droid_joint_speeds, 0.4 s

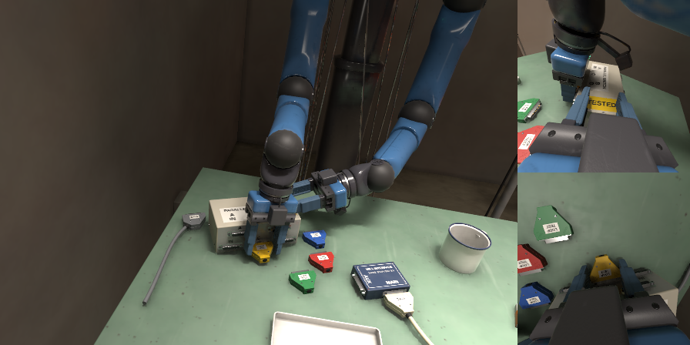R joints 3 37 59 -3 -86 -25, 684 -265 32, 18 -7 -98, 36 -92 13, 55. L joints -28 23 63 73 -43 -80, 584 -219 91, 33 -92 -24, -94 -33 0, 50. Torso joints 673. Camera 1300 -272 584, -86 -3 -51, -9 99 10

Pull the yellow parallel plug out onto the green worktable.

[-0.01, 0.06, -0.10, -0.06, 0.03, 0.35, 0.56, 0.00, 0.00, 0.00, 0.00, 0.00, 0.00, 0.47, 0.000]
